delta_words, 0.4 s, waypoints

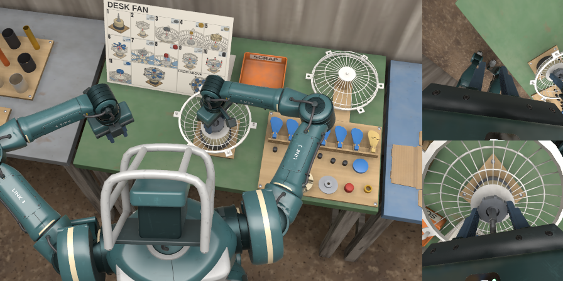R -41 1480 766, 0 100 0, -66 0 -75, 55. L -314 1346 663, -1 100 1, 88 0 47, 29. Base. Camera 1574, -3 90 43, 100 4 0

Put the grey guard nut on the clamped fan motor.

R down 3 cw 11 close 9 L right 0
